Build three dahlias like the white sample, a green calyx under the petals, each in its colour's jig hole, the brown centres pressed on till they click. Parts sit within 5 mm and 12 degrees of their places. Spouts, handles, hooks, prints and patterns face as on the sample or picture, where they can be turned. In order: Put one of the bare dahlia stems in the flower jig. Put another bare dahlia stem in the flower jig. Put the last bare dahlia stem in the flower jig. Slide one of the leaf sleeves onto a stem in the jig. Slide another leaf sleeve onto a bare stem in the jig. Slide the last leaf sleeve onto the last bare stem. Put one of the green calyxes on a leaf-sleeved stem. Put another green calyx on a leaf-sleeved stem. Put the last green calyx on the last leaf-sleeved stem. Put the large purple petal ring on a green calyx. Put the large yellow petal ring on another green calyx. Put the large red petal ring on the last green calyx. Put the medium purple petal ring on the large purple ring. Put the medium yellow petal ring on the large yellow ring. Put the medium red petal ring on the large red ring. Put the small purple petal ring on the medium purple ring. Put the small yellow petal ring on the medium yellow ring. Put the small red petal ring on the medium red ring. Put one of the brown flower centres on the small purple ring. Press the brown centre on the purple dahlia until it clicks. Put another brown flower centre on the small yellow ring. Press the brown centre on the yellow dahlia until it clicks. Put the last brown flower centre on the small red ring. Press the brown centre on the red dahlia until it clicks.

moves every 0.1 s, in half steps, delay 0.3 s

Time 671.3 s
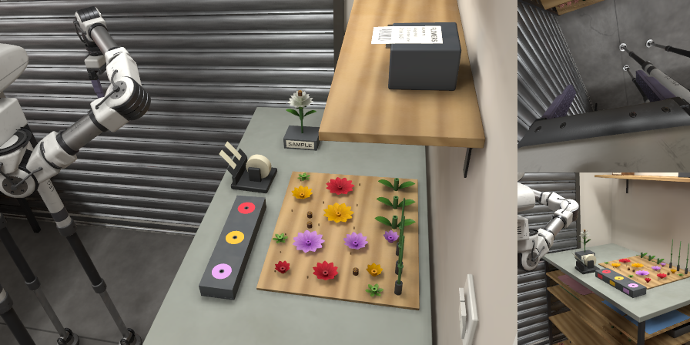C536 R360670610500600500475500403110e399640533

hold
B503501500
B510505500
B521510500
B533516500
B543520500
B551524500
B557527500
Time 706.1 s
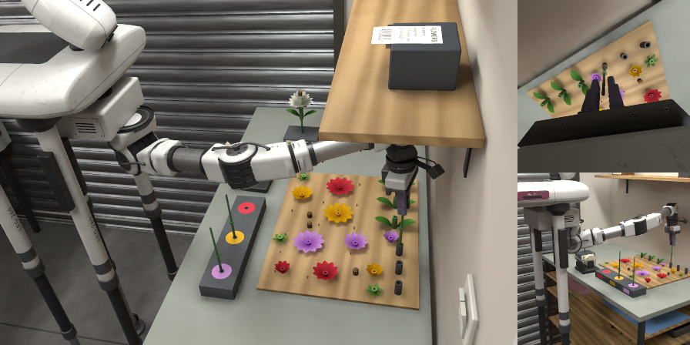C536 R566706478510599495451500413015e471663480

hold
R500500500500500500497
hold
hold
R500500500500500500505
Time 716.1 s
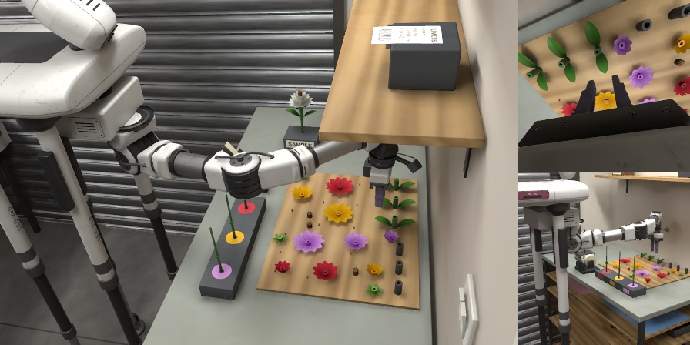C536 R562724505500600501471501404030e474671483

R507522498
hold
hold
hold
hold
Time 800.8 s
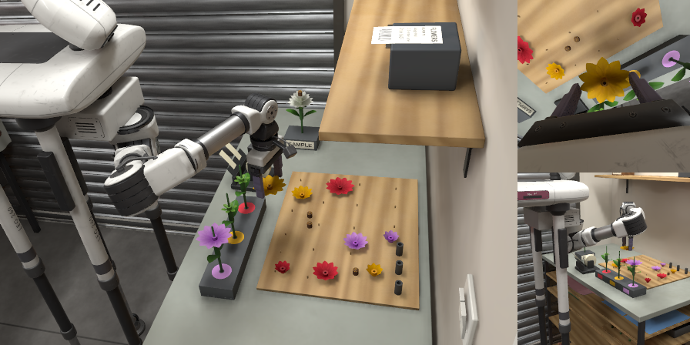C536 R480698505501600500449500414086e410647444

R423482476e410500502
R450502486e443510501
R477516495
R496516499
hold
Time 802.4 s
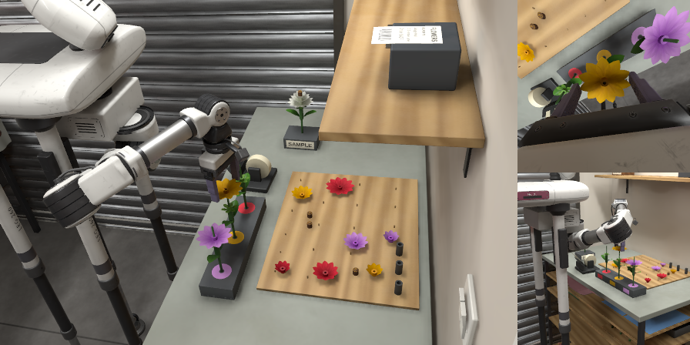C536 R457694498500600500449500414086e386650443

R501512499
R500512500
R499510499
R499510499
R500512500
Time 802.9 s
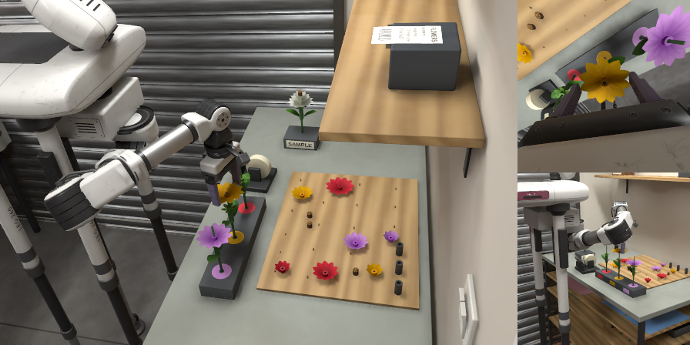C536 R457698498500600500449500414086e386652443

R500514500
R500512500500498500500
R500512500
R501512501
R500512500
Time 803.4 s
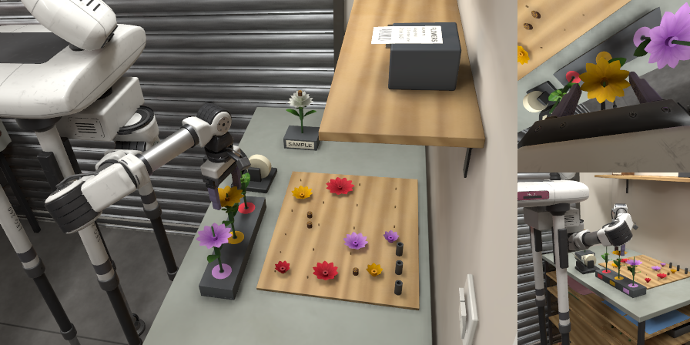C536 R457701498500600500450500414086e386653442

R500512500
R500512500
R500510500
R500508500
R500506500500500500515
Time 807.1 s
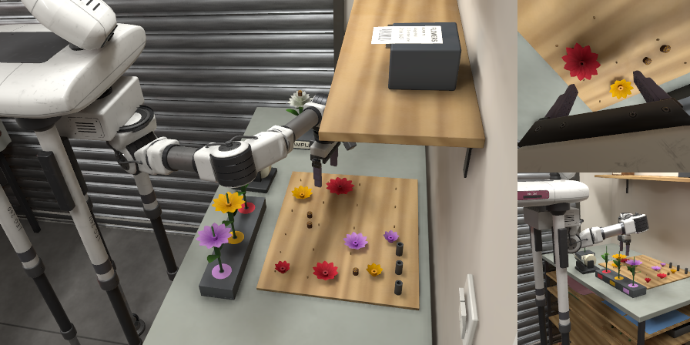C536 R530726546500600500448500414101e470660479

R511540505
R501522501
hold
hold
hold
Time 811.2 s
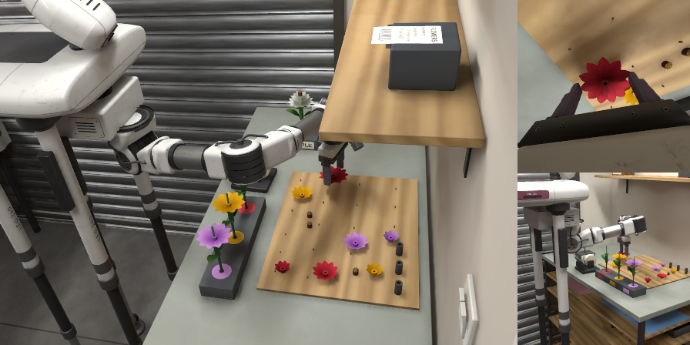C536 R528726548501600500448500414084e470659479

R413440472
R413440472500498503500
R413440472e444482455
R413440472e448502453
R412440471
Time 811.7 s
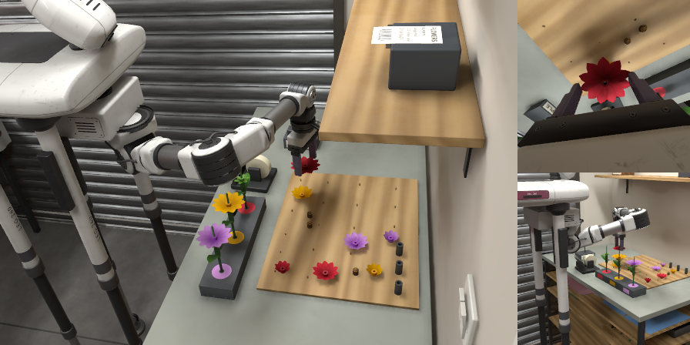C536 R507710542501600500449500414084e456649467

R412442471
R409444471
R409448471
R407456470
R413474472
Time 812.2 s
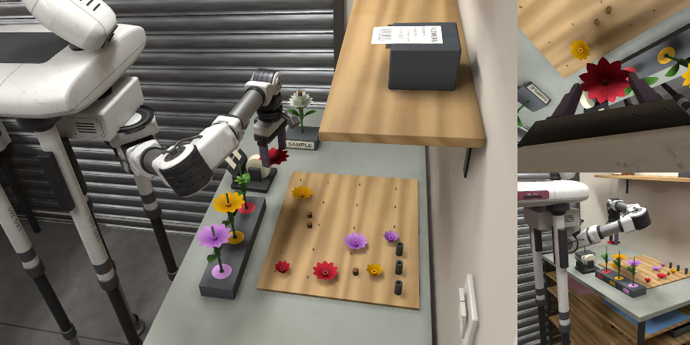C536 R484695535500600500449500414084e440646456

R426492476
R453510485
R480520495
R496518499
hold
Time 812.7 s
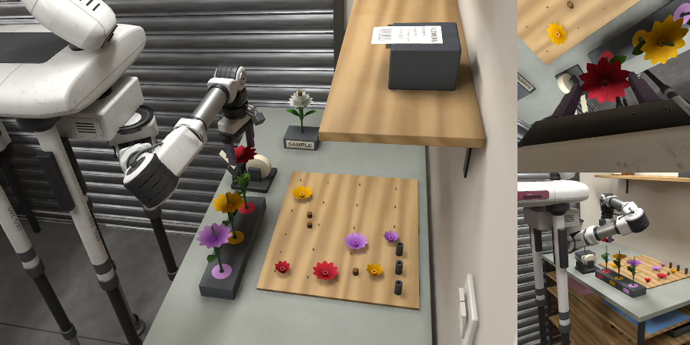C536 R465690529500600500449500414084e426647449

R500500500
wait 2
R501502501
R500506500
R500510500
R501512499
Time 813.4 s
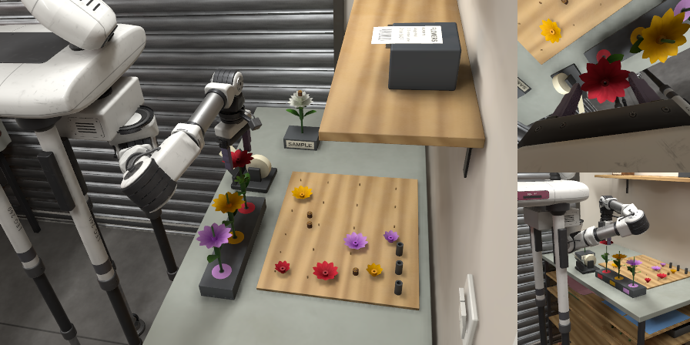C536 R464692529500600500449500414084e426648448

R500512500
R500512500
R500512500
R500512500
R500512500
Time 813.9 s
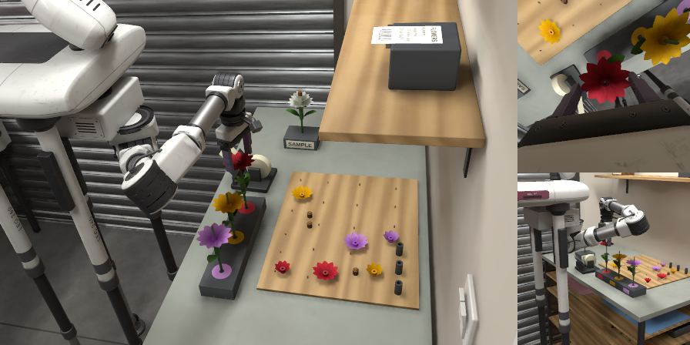C536 R464695529500600500449500414084e426649448

R501512499
R501512499
R500512500
R500512500
R500512500
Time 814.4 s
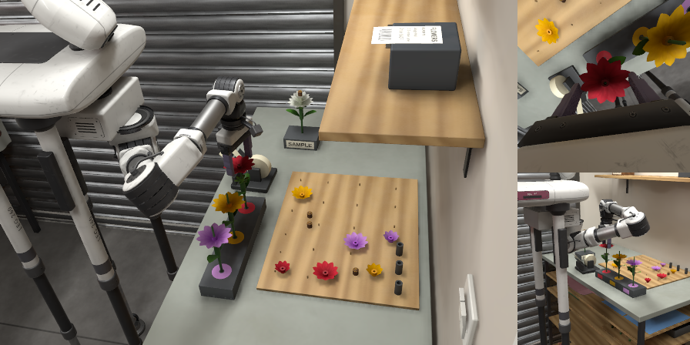C536 R465698529500600500449499414084e426650448

R500512500
R500512500
R500512500500498500500
R500510500
R500510500
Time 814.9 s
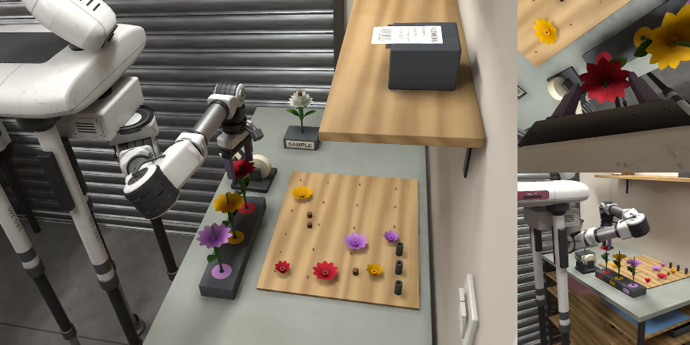C536 R465701529500600500449500414084e426652447

R500512500
R500512500
R499510501
R499506501500500500515
hold
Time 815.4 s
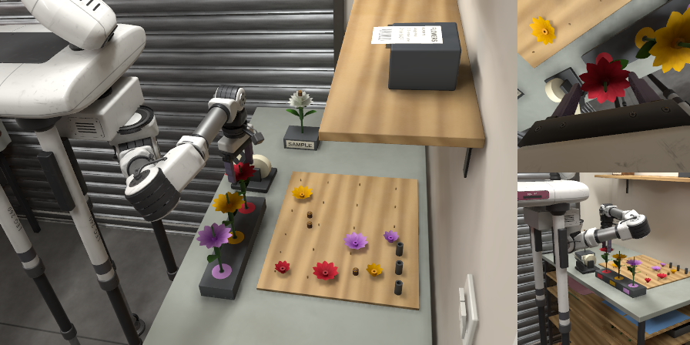C536 R465704528500600500450499413084e427653447

hold
hold
hold
hold
hold
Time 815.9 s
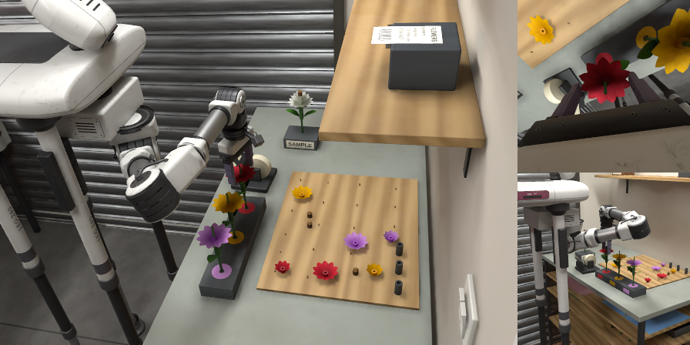C536 R465705529500600500450499413089e427653447

hold
R501486499
R503470500e494478506
R506440497e493472507
R514426494500500500497e495470509
R543458478500496500500
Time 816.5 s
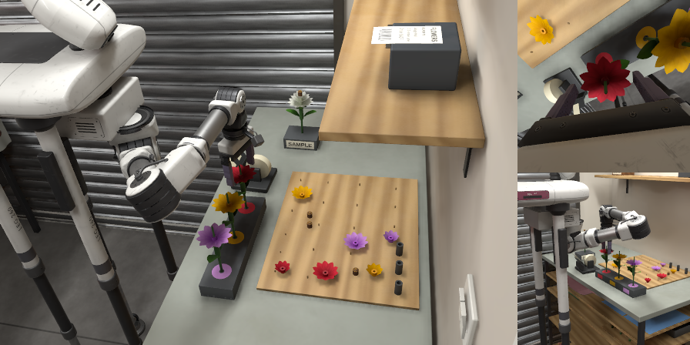C536 R465703529500600500450500413099e426652447

R576506462500494500500
R595540450500492500500
R598548450499492499497
R597550451499492499500
R597552451499492499497
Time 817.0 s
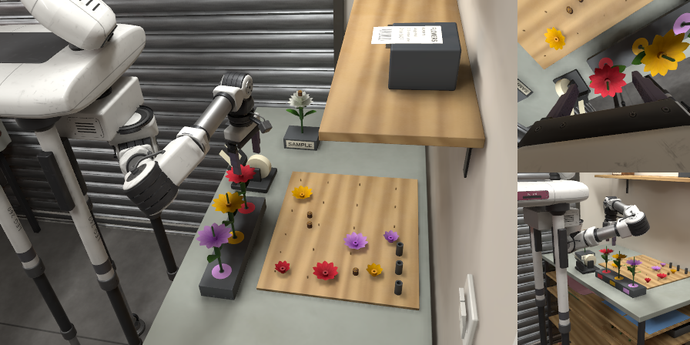C536 R475695523499600500452500412096e428653448

R597552451500492497500
R597552451500492497497
R597552451499492499500
R598554450499492499497
R598554450500492497500
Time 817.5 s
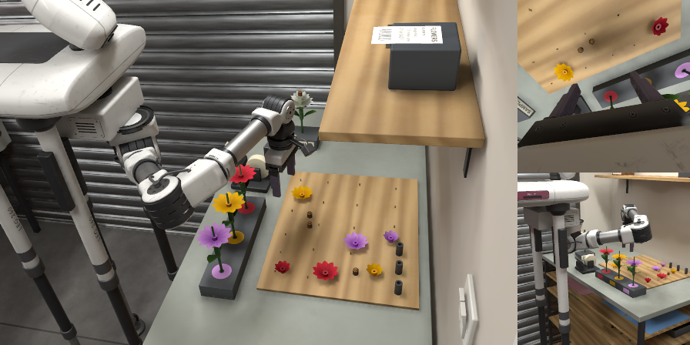C536 R499708510500600500458500409087e435662448

R597552451501492499497
R597552451499492499500
R595554453499492499500
R584562459499494499500
R564566467500496497500
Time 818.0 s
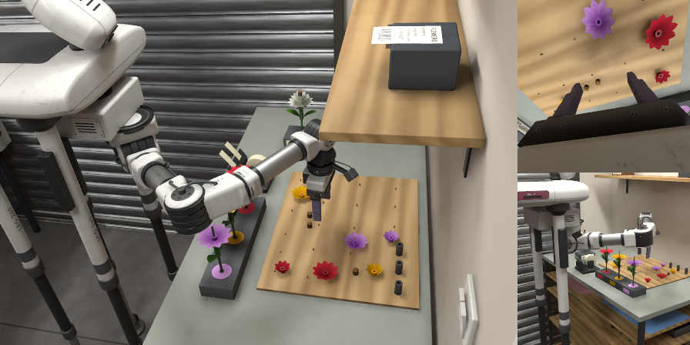C536 R523720497499600500465500406081e446670453

R539558482500496497500
R517542491499498499497
R504522498
hold
hold
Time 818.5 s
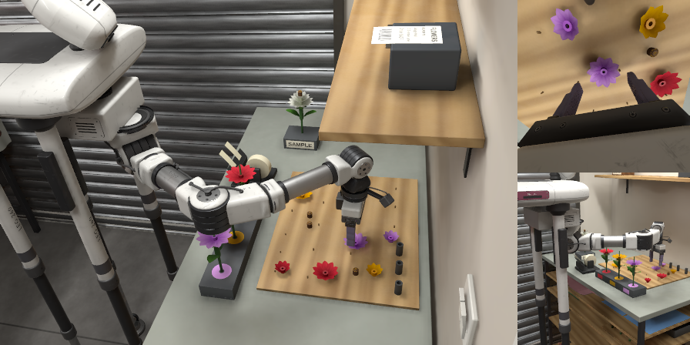C536 R539735489500600500469500405081e454677458

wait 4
R500502500
R500506500
R500510500
R500510500501498499500
R500510500
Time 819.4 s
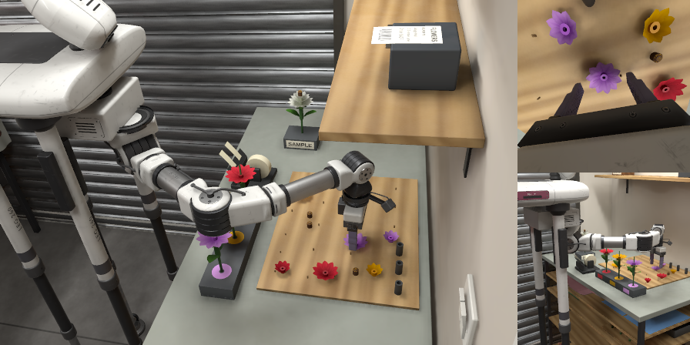C536 R539737489500600499469500405078e454678458

R500510500
R500510500
R500510500
R500510500500500500497
R500508500
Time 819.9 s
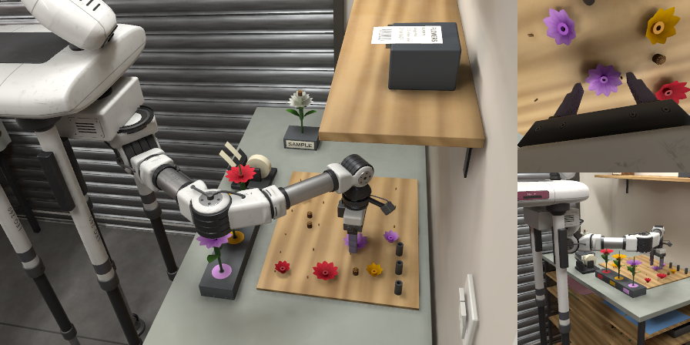C536 R539739489501600500470500405078e453679458

R500506500
hold
hold
R500500500499500501497
hold
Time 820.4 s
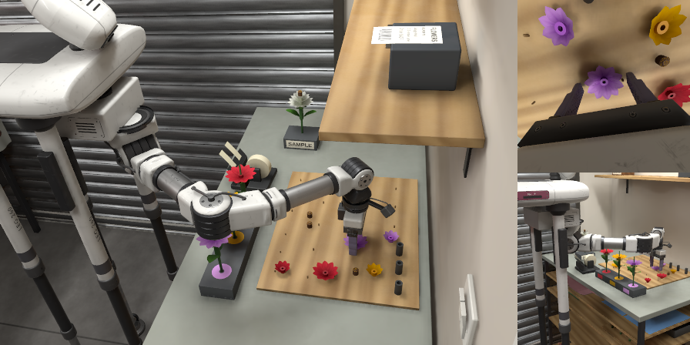C536 R539741489501600500470500405075e453680458

R500500500500500500497
hold
R500500500500500500497
hold
R500500500500500500497
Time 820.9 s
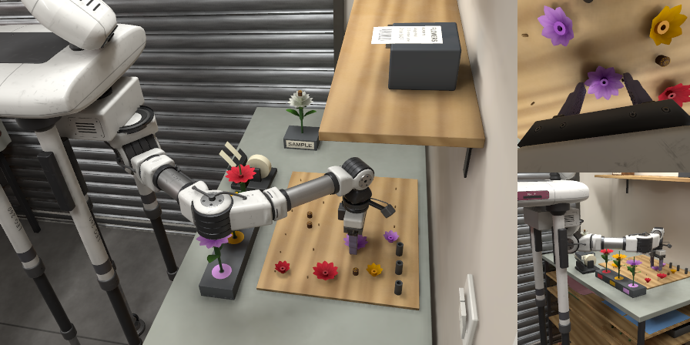C536 R539741489500600500470500405069e453680458

hold
R500498500500500500497
hold
R500500500500500500497
hold
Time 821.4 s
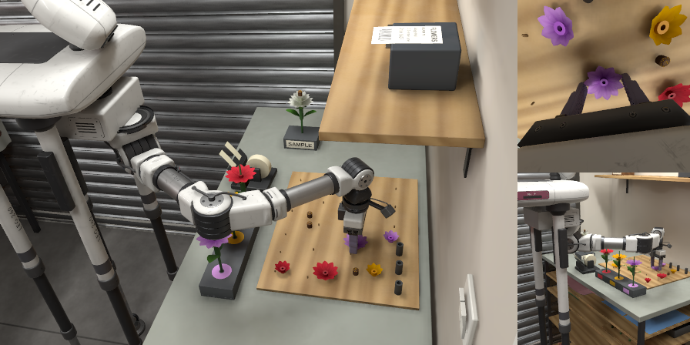C536 R539741489500600500470500405061e453680458

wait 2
R500488500
R499474499
R489450497
R473434494500502500500
R447432486500504500500
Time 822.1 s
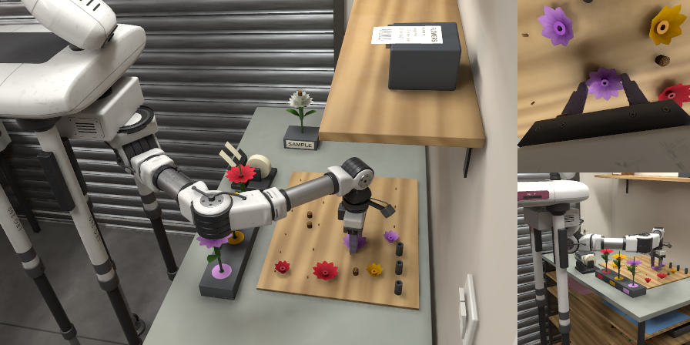C536 R539740489500600500470500405061e453678458

R420442479500506500500
R407448475500506500500
R402450475501506501500
R403452477
R403454477501504501500
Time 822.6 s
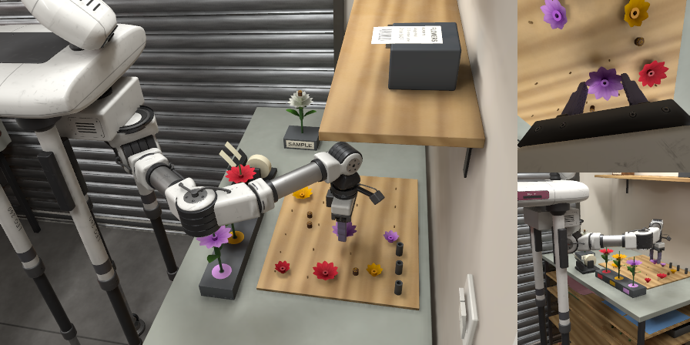C536 R527725486501600499467500406061e441670450

R403454474500506503500
R403452474500506503500
R403452477501506501500
R403452477500506500500
R403452474500506500500e401468494
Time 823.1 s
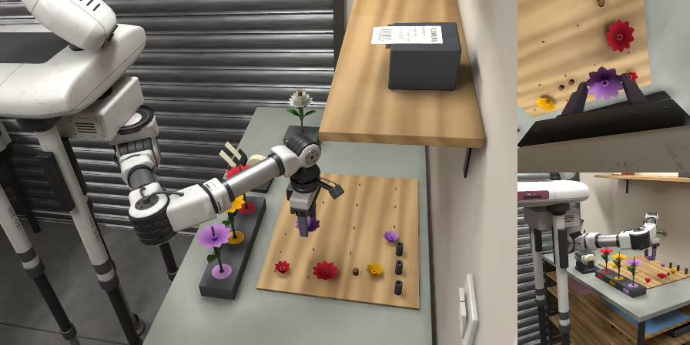C536 R502713480500600500463500407061e418664442

R403452474500506503500e395452502
R403452477501506501500e396460508
R403452477501506501500
R405454475501506501500e397486515
R406454474e390462531
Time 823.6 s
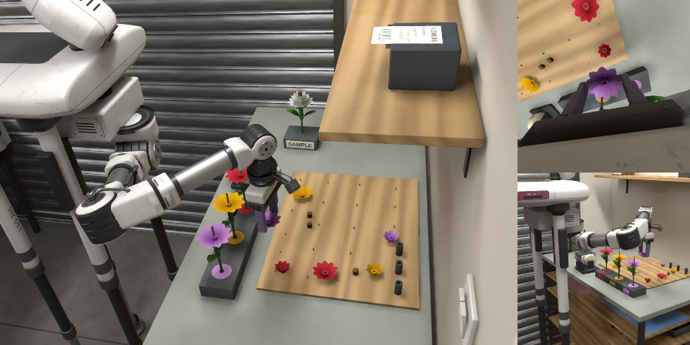C536 R478701474500600500458500409061e392656441

R410460478499504501500e395466535
R420472482499506501500e413486530
R449496487e447510515
R477514492e473512505
R494516497501500501500
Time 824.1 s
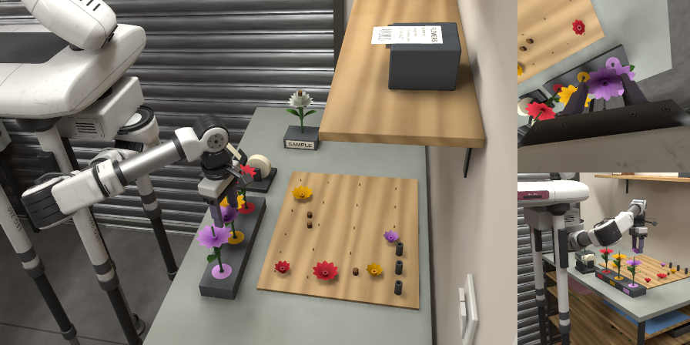C536 R454690469500600499454500411061e367651447

hold
hold
hold
R500502500
R500506500
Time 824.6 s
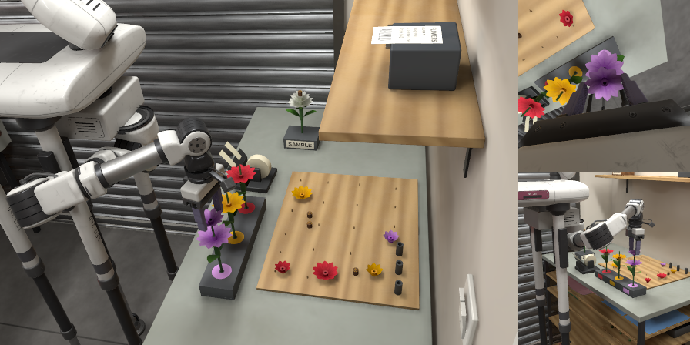C536 R449692468500600500453500412061e363653448

R500510500
R500512500
R500512500
R500510500
R500510500
R499512499
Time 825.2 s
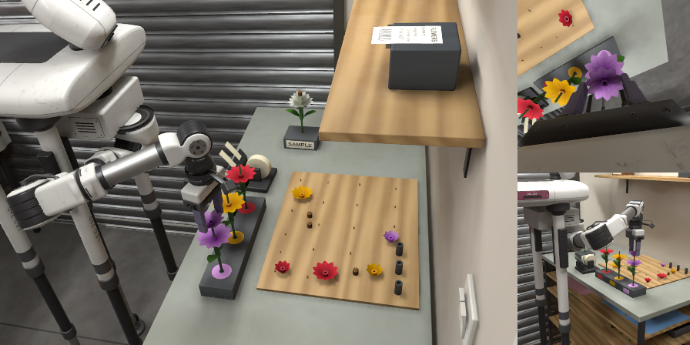C536 R449694468500600500453500412061e363654448

R499512499
R499512499
R500510500
R500512500
R500512500
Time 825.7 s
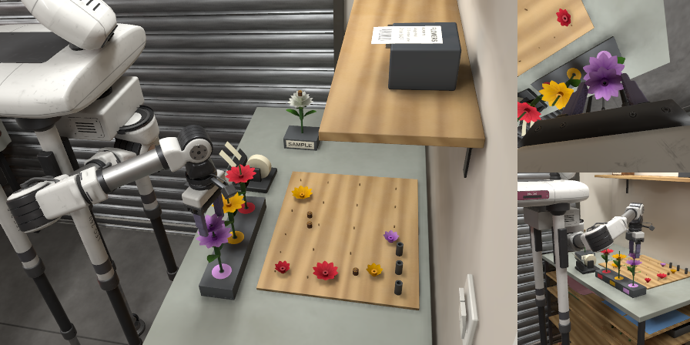C536 R449696467500600500453500412061e363656448

R500512500
R500510500
R500510500
R500510500
R500508500
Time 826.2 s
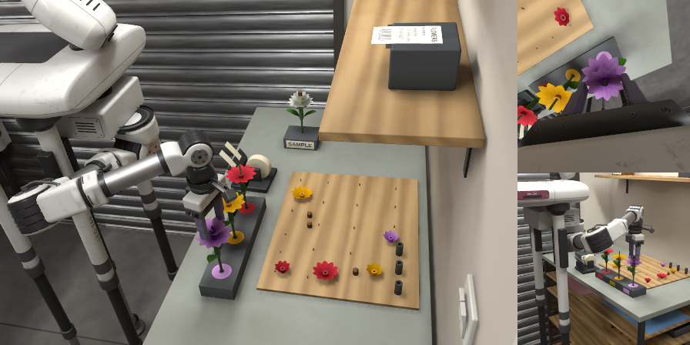C536 R449699467500600500453500412061e363657447

R500506500500500500515
hold
hold
hold
hold
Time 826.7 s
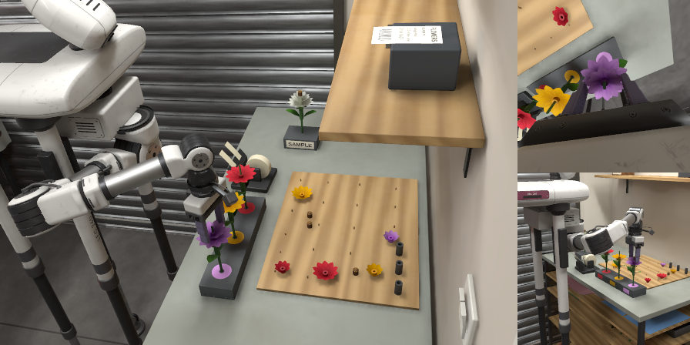C536 R449701467500600500453500412061e362658447

hold
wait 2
R500488500
R501472501
R509448511
R520438528500498500503e531456502
